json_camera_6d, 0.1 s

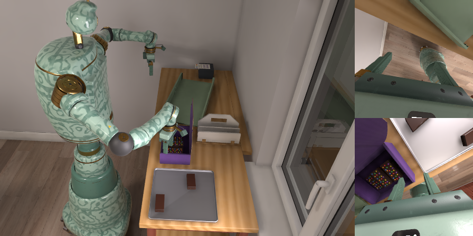R -45 142 1480, -5 80 59, -37 54 -76, 50. L -171 -312 1947, -4 80 59, 14 59 -79, 110. Base. Camera 1129, 4 -80 -59
{"right": {"position": [-0.045, 0.142, 1.480], "rotation": [0.927, 0.256, -0.275, -0.373, 0.538, -0.756], "gripper": 0.050}, "left": {"position": [-0.171, -0.312, 1.947], "rotation": [0.989, -0.051, 0.137, 0.140, 0.592, -0.794], "gripper": 0.110}, "base": [0.000, 0.000, 0.000]}

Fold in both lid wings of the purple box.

{"right": {"position": [-0.044, 0.143, 1.479], "rotation": [0.935, 0.240, -0.261, -0.353, 0.550, -0.757], "gripper": 0.050}, "left": {"position": [-0.170, -0.310, 1.946], "rotation": [0.992, -0.053, 0.114, 0.123, 0.580, -0.805], "gripper": 0.110}, "base": [0.000, 0.000, 0.000]}
